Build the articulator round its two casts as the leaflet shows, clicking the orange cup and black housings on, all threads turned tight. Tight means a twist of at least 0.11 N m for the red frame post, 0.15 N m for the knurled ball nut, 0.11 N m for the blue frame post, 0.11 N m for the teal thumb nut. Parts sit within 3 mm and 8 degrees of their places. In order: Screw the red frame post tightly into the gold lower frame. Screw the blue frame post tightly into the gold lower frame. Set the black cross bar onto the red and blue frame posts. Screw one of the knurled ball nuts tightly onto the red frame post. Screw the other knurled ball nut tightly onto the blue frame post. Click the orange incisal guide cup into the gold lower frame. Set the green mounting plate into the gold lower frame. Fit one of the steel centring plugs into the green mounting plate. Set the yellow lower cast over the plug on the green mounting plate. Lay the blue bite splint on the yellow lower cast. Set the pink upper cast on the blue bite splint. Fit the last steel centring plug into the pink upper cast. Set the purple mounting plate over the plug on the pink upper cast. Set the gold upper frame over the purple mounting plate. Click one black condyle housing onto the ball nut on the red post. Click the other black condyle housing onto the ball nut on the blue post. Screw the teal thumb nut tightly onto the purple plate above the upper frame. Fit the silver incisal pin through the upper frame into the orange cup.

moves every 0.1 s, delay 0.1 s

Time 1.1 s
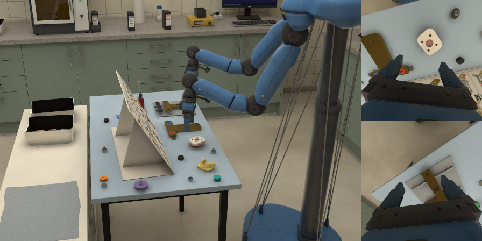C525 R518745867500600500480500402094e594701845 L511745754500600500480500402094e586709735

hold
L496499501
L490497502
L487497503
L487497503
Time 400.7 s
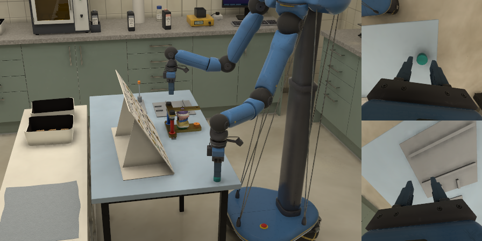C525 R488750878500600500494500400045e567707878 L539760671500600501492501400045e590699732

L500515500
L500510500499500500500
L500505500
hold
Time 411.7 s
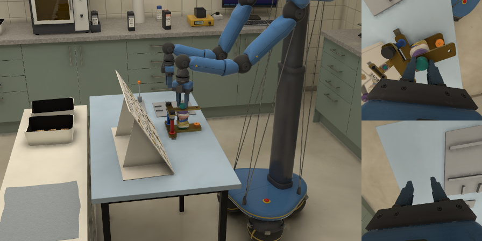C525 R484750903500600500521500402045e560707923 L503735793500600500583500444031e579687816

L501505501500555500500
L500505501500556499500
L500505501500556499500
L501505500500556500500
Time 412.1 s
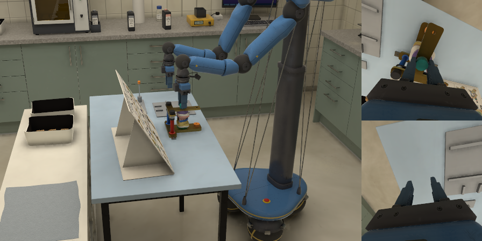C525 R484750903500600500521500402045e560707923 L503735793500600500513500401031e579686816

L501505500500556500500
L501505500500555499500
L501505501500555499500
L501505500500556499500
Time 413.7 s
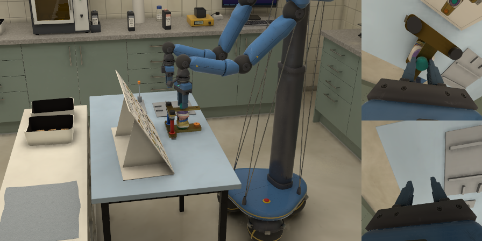C525 R484750903500600500521500402045e560707923 L504735793499600500448499585031e580687816

hold
hold
hold
hold
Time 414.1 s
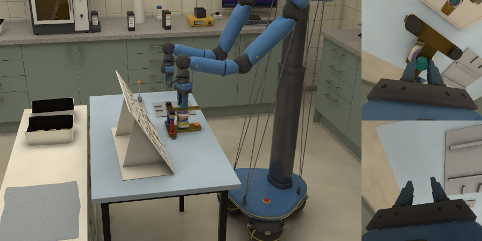C525 R484750903500600500521500402045e560707923 L504735793499600500448500585031e580687816

hold
L500499500
hold
L500499500500500500510
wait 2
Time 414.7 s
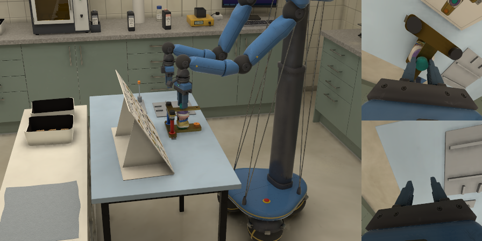C525 R484750903500600500521500402045e560707923 L504735793499600500448500585031e580687816

hold
hold
hold
hold
L501500500500485500500
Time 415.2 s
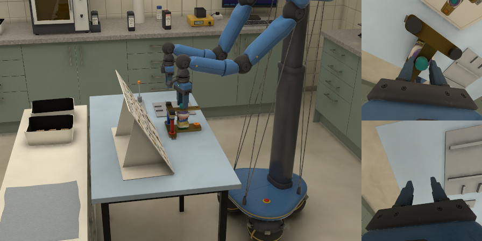C525 R484750903500600500521500402045e560707923 L503735793499600500448500585041e580687816

L501500500500461500500
L501500500500447500500
L500500500500443500500
L500500500500442500500
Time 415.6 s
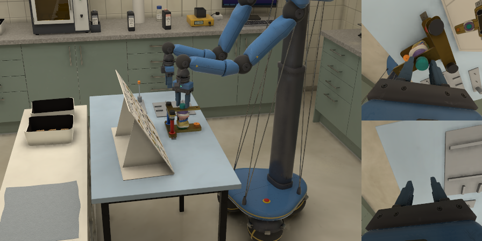C525 R484750903500600500521500402045e560707923 L504735793499600500404499529041e580687816

L500500500500442500500
L500500500500442500500
L500499500500442500500
L500499500500443500500
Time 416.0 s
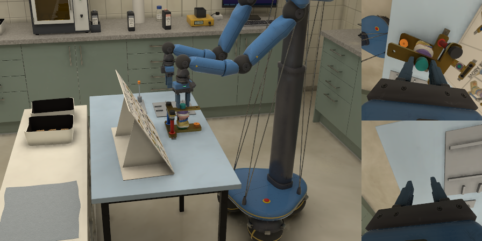C525 R484750903500600500521500402045e560707923 L504735792500600500412500453041e580687816

L501500500500443500500
L501500500500442500500
L500500500500442500500
L500499500500442500500
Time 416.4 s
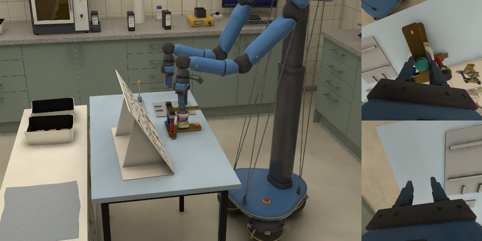C525 R484750903500600500521500402045e560707923 L504735792500600500481500402041e579687816

L500499500500443500500
L500500500500443500500
L500500500500442500500
L501500500500442500500
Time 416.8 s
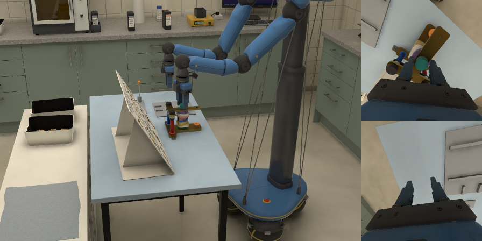C525 R484750903500600500521500402045e560707923 L503735792501600500572500431041e579686816

L501500500500442500500
L500500501500442500500
L500500501500443501500
L500500500499443501500
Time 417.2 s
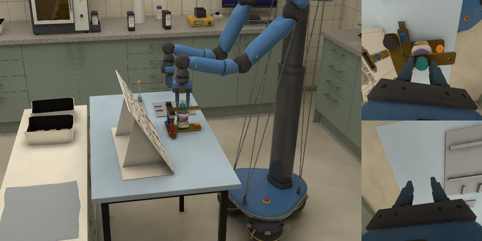C525 R484750903500600500521500402045e560707923 L503735793500600500600500502041e579686816

L500500500500442500500
L500499500500442500500
L500499500500442500500
L500500500500443500500
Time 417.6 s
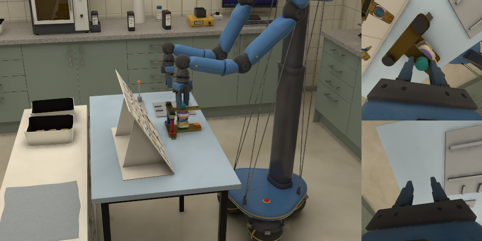C525 R484750903500600500521500402045e560707923 L503735792500600500562500579041e579687816

L500500500500443500500
L500499500500458500500
L501499500500481500500
hold
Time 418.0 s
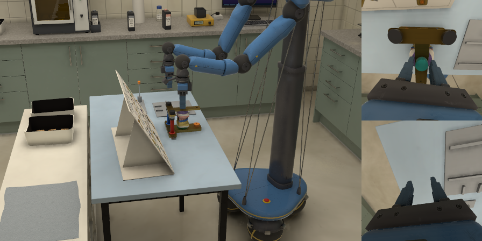C525 R484750903500600500521500402045e560707923 L503735793500600501496499600041e579686816

hold
L500500500500501500460
hold
hold
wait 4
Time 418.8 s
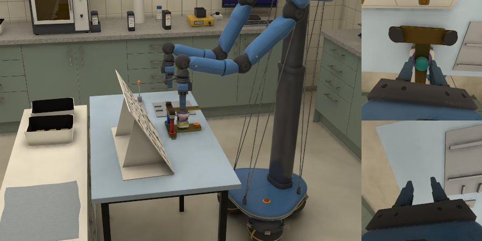C525 R484750903500600500521500402045e560707923 L503735792500600501495499600039e579687816

hold
hold
L500500500500515500500
L500502500500539500500
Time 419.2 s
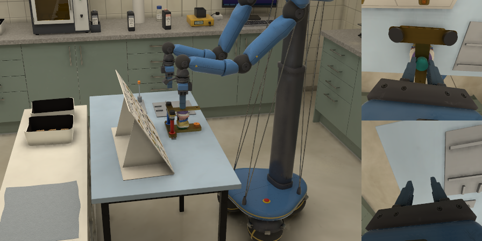C525 R484750903500600500521500402045e560707923 L503735793500600500498500600030e579687816

L500502500500554500500
L500502500500558500500
L500502500500558500500
L500502500500558500500
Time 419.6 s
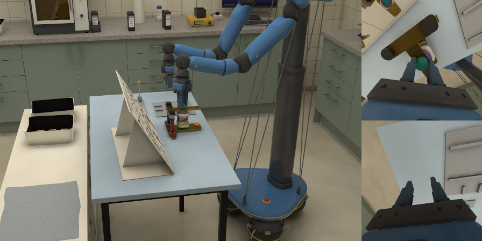C525 R484750903500600500521500402045e560707923 L503735793500600500571500570030e579687816

L500502500500558500500
L500502500500558500500
L500502500500558500500
L500502500500558499500
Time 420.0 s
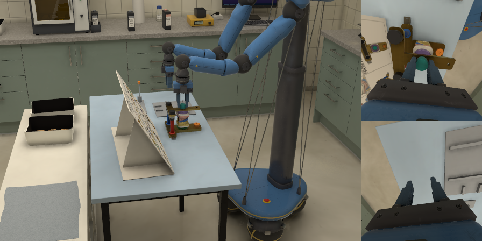C525 R484750903500600500521500402045e560707923 L503736793500600500599500489030e579687816

L500502500500558499500
L500502500500558500500
L500502500500558500500
L500502500500558500500
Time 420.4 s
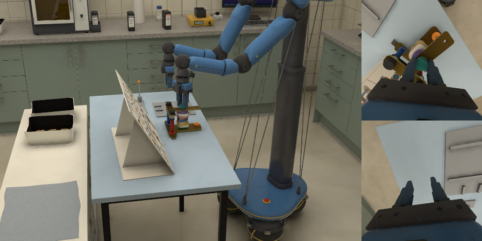C525 R484750903500600500521500402045e560707923 L503736793500600500554500416030e579687816

L500502500500558500500
L500502500500558500500
L500502500500558499500
L500503500500558500500
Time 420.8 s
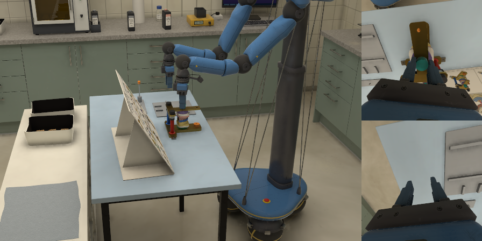C525 R484750903500600500521500402045e560707923 L503736793500600500479500402030e579687816

L500503500500558500500
L500503500500558500500
L500503501500558500500
L500503501500558500500
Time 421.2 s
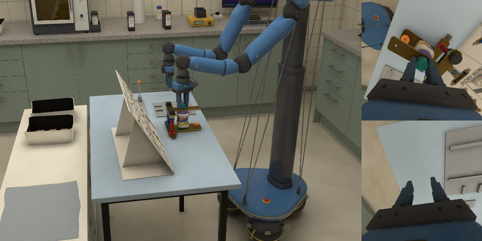C525 R484750903500600500521500402045e560707923 L503736793500600500411500455030e579687816

L500503500500558500500
L500503500500558500500
L500503500500558500500
L500503501500558500500
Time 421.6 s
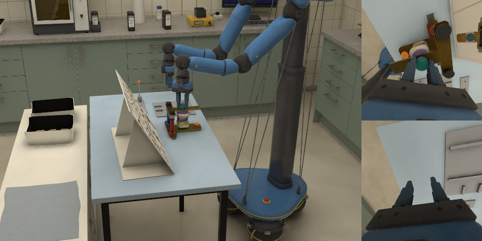C525 R484750903500600500521500402045e560707923 L503736793500600500409500541030e579687816

L500503501500542500500
L500503500500519500500
hold
hold
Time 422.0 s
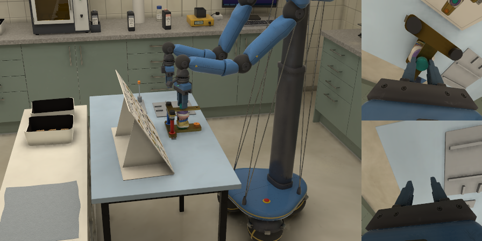C525 R484750903500600500521500402045e560707923 L503736793500600500449500586030e579686816

L500500500
hold
hold
hold
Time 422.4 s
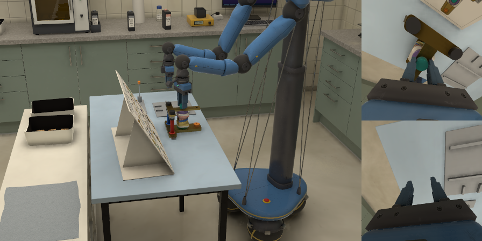C525 R484750903500600500521500402045e560707923 L503736793500600500449500586030e579687816

L500500500500500500510
hold
hold
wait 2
L500500500
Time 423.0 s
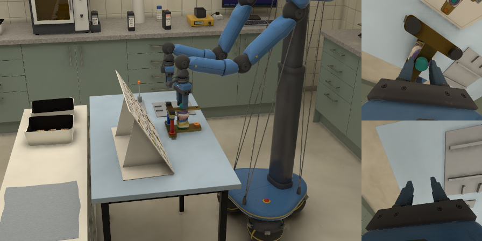C525 R484750903500600500521500402045e560707923 L503736793500600500449500586040e579686816

L500500500500497500500
L501499500500479500500
L501499501499458500500
L501500501499448500500
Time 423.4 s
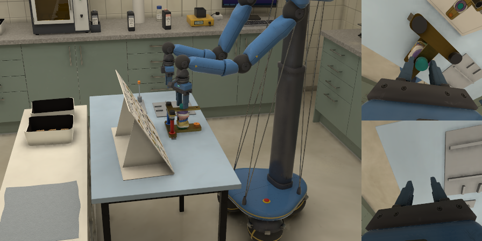C525 R484750903500600500521500402045e560707923 L503736793500600500424500565040e579687816

L500500500500446500500
L500499500500446501500
L500499500500447500500
L501500500500447500500
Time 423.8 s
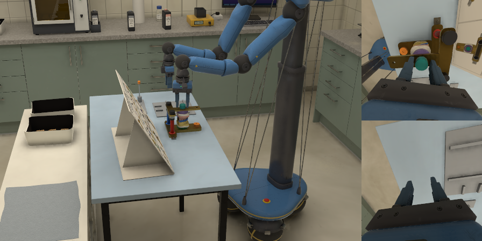C525 R484750903500600500521500402045e560707923 L503736793500600500401500488040e579687816

L500500500500446500500
L500500500500446500500
L500499500500446500500
L501500500500446500500
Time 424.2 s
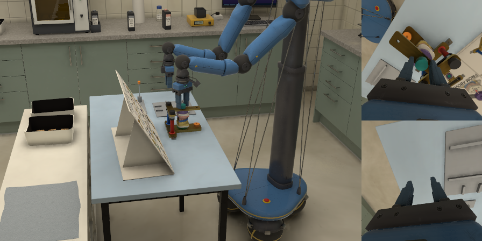C525 R484750903500600500521500402045e560707923 L503736793500600500442500418040e579687816

L501500500500447500500
L500499500500447500500
L500499500500446500500
L500500500500446500500
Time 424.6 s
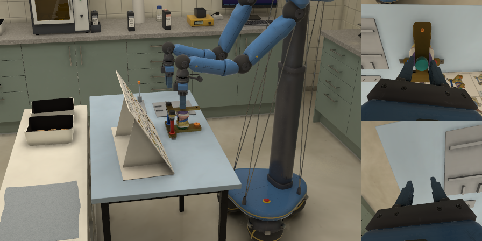C525 R484750903500600500521500402045e560707923 L503736793500600500521500402040e579687816

L500500500500447500500
L500500500500447500500
L501500500500446500500
L501499500500446500500
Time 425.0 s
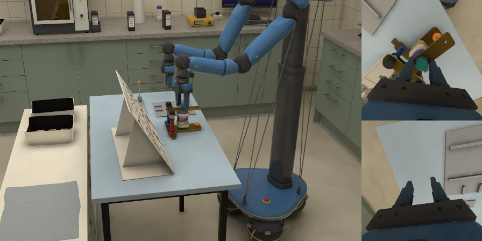C525 R484750903500600500521500402045e560707923 L503736793500600500586500450040e579687816

L500499500500447500500
L500500500500447500500
L500500501500446500500
L500500501499446500500
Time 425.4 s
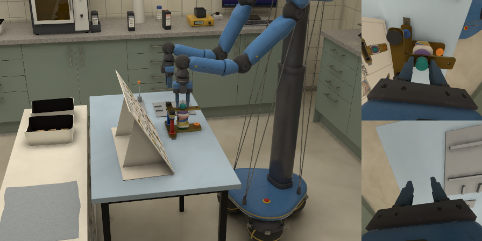C525 R484750903500600500521500402045e560707923 L503736793500600500596500529040e579687816

L500499500499446500500
L501499500500447501500
L501500500500447501500
L500500500500446500500
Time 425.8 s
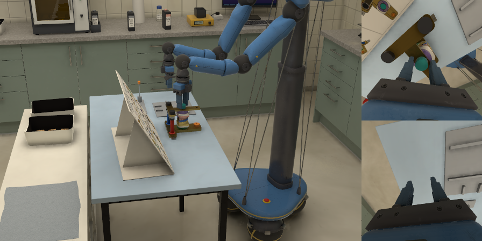C525 R484750903500600500521500402045e560707923 L504736793500600500552500585040e579687816

L500499500500448500500
L500500500500467500500
hold
L500499500500498500500
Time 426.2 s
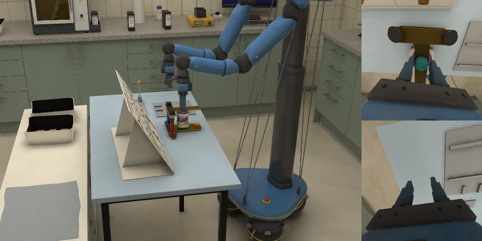C525 R484750903500600500521500402045e560707923 L503736793500600500494500600040e579687816

hold
hold
L500500500500501500460
hold
hold
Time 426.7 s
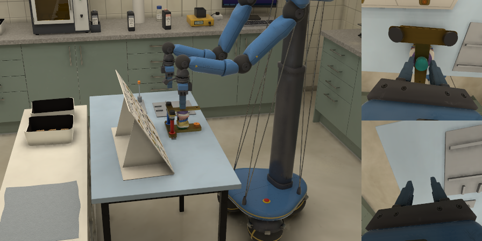C525 R484750903500600500521500402045e560707923 L503736793500600500494500600040e579687816

hold
hold
hold
L501500500500502500500
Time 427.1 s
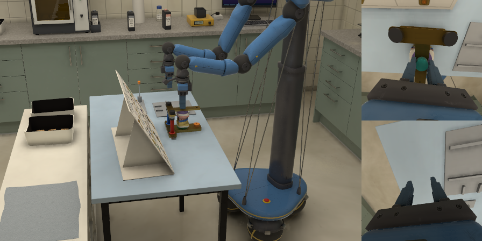C525 R484750903500600500521500402045e560707923 L503736793500600500494500600031e579687816

L501501500500522500500
L501502500500545500500
L501502500500556500500
L501502500500558500500
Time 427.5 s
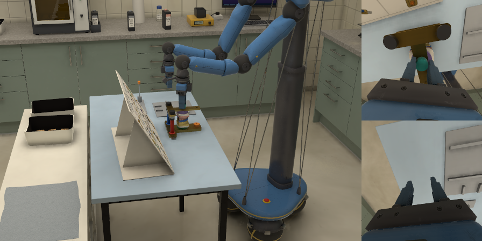C525 R484750903500600500521500402045e560707923 L503736793500600500539500592030e579687816

L501502500500558500500
L500502500500558500500
L500502500500558500500
L500502500500558500500
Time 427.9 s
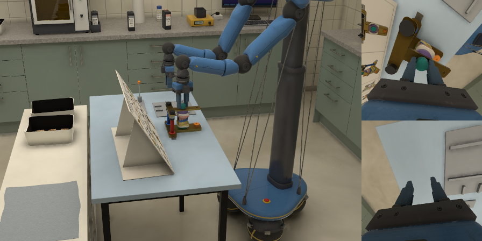C525 R484750903500600500521500402045e560707923 L503736793500600500596500527030e579687816

L500502500500558500500
L500502500500558500500
L500502500500559500500
L500502500500559500500
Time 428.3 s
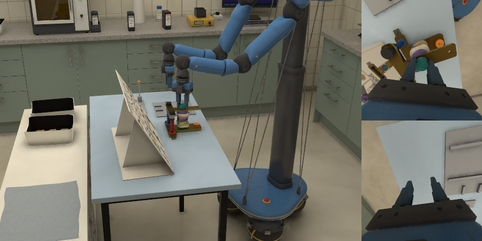C525 R484750903500600500521500402045e560707923 L503736793500600500588500452030e579687816

L500502500500558500500
L500502500500558500500
L500502500500558500500
L500502500500558500500
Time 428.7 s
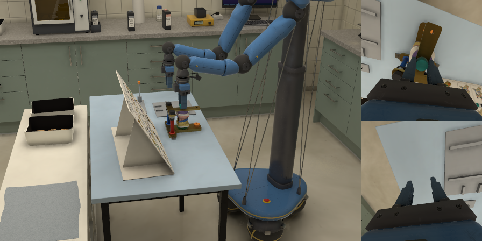C525 R484750903500600500521500402045e560707923 L504736793500600500506500400030e579687816

L500502500500558500500
L500502501500558500500
L500502501500559500500
L500502501500559499500
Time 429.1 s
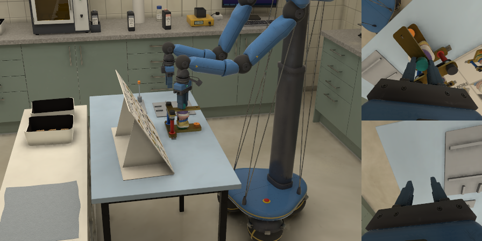C525 R484750903500600500521500402045e560707923 L503736793500600500426500432030e579687816

L500503501500558499500
L500503501500558500500
L501503500500558500500
L501503500500558499500
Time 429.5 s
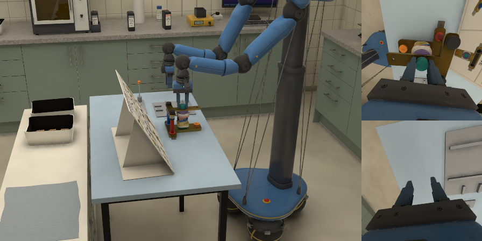C525 R484750903500600500521500402045e560707923 L503736793500600500400500504030e579687816

L500503501500558499500
L501503501500556500500
L501503500500536500500
L501503500500513500500
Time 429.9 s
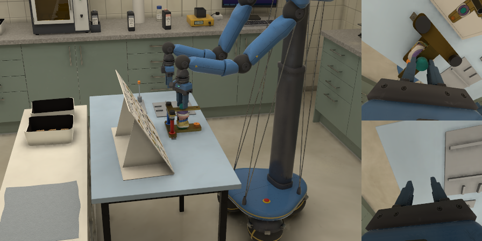C525 R484750903500600500521500402045e560707923 L503736793500600500439500579030e579687816

hold
hold
L500500500
hold
hold
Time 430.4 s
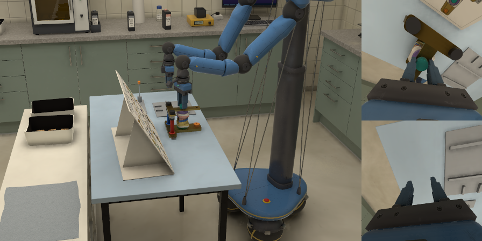C525 R484750903500600500521500402045e560707923 L503736793500600500449500586030e579687816

hold
L500500500500500500510
hold
hold
hold
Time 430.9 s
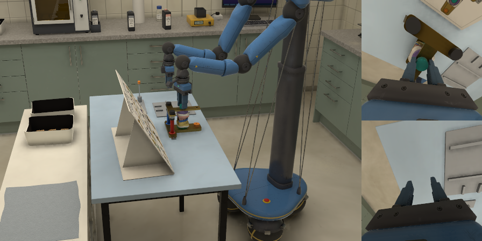C525 R484750903500600500521500402045e560707923 L503736793500600500449500586030e579687816

hold
hold
L500500500500499500500
L501499500500483500500
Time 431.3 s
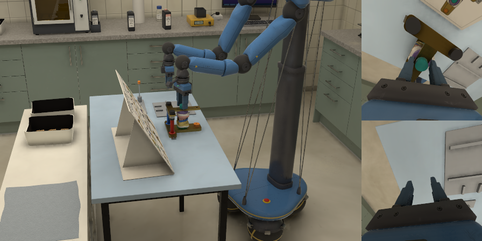C525 R484750903500600500521500402045e560707923 L503736793500600500449500586040e579687816

L501499500500461500500
L501500500500450500500
L501500500500447500500
L500499500500446500500
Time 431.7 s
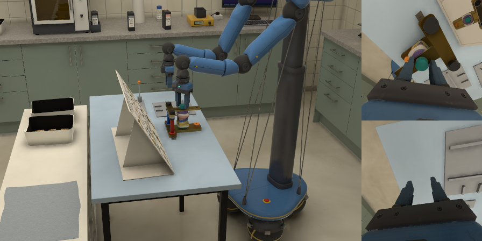C525 R484750903500600500521500402045e560707923 L503736793500600500409500542040e579687816

L500499501500446500500
L500500501500447500500
L500500500500447499500
L500499500500446500500
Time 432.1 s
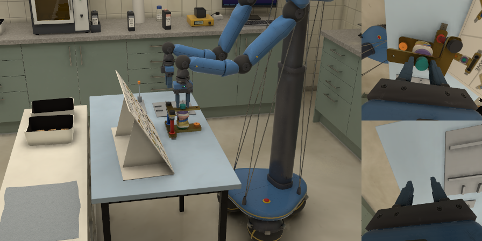C525 R484750903500600500521500402045e560707923 L503736793500600500407500462040e579687816

L500499500500446500500
L501500500500447500500
L501500500500447500500
L501500500500446500500
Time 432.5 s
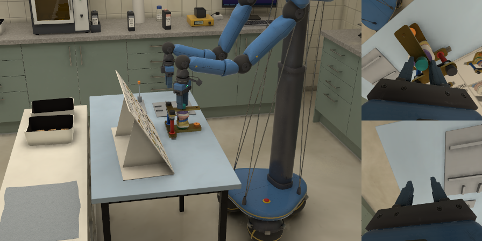C525 R484750903500600500521500402045e560707923 L503736793500600500456500410040e579687816

L500500500500446500500
L500500500500446500500
L500499500500447500500
L500499500500447500500
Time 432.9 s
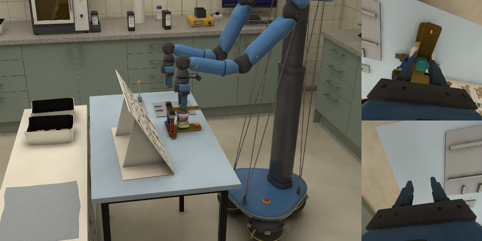C525 R484750903500600500521500402045e560707923 L504736793500600500546500411040e579687816

L500500500500446500500
L500500500500446500500
L500499500500446500500
L501499500500447500500
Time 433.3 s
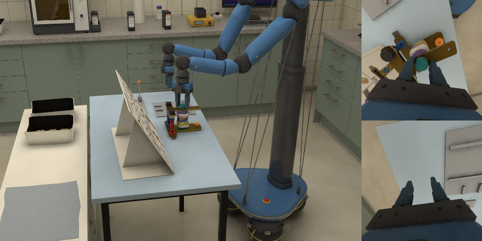C525 R484750903500600500521500402045e560707923 L503736793500600500597500474040e579687816

L501500500500447500500
L500500500500446500500
L500500500499446500500
L500500500499447500500
